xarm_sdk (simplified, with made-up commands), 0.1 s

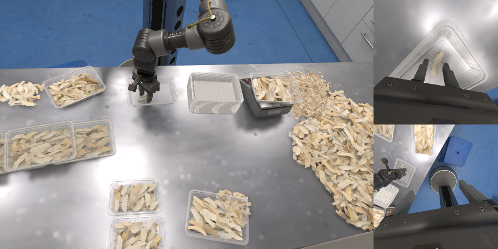R 412 52 418, 0 0 -100, 0 -100 0, 110. L 437 326 16, 0 0 -100, -17 -99 0, 36. Camera 978 745 892, -51 -20 -84, -56 81 16
right.set_servo_cartesian([411.7, 51.6, 417.9, 179.9, 0.0, 0.1])
right.set_gripper_position(850)
left.set_servo_cartesian([437.5, 326.5, 16.1, -179.8, 0.1, -9.9])
left.set_gripper_position(282)

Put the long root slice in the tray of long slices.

right.set_servo_cartesian([411.9, 51.4, 417.8, 180.0, 0.0, 0.1])
left.set_servo_cartesian([437.6, 326.2, 15.9, -179.8, 0.2, -9.9])
left.set_gripper_position(148)
